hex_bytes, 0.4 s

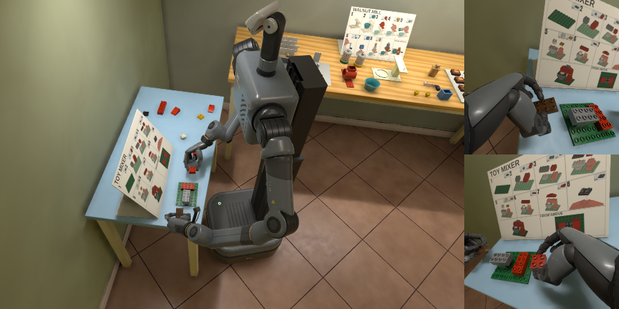R -97 1264 897, 0 64 -77, -99 11 9, 14, tips 15 25 123, 25 67 125, 6 44 64, -14 42 56. L -139 1281 650, 2 67 74, 99 -14 10, 14, tips 17 -24 108, 26 -65 110, 6 -45 64, -14 -43 57. Base. Camera 1328, 6 79 62, 100 -7 0

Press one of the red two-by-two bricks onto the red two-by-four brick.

9CC86FAC676578F889FEE81C7FC7FC80080080080080D7F4800800800800800800800800800FF6800800800800800800800800800800800800800800800
